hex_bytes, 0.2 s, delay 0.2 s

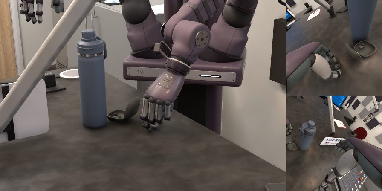R -275 244 1357, 0 100 0, -25 0 -97, 114, tips 15 -24 137, 21 109 141, 4 109 141, -13 110 136, -28 111 118. L 22 507 1168, -9 98 18, 62 -9 78, 16, tips 15 -19 140, 15 -65 141, 7 -35 80, -9 -32 70, -22 -32 63. Camera 1284, -1 34 94, 100 2 0

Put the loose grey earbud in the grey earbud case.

7FC7FE80080080080000080080080080080080080080080080080080080080080080C7FE7C2800800800DDA800800800800800800800800800800800800800800800
